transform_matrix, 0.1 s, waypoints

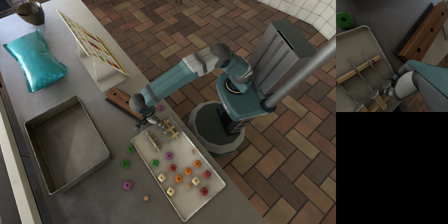R 552 164 28, -57 43 -70, 29 -69 -66, 1, tips 15 34 124, 16 57 125, 6 44 71. Camera 583 477 810, -9 -43 -90, -97 23 -1
matrix: 0.768 0.290 -0.572 0.552 0.581 -0.691 0.430 0.164 -0.270 -0.662 -0.699 0.028; gripper: 0.001; thumb: 0.015 0.034 0.124; index: 0.016 0.057 0.125; middle: 0.006 0.044 0.071

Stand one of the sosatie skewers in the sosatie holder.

matrix: 0.768 0.289 -0.572 0.552 0.581 -0.691 0.431 0.164 -0.270 -0.663 -0.698 0.028; gripper: 0.000; thumb: 0.016 0.050 0.119; index: 0.018 0.042 0.120; middle: 0.006 0.044 0.067
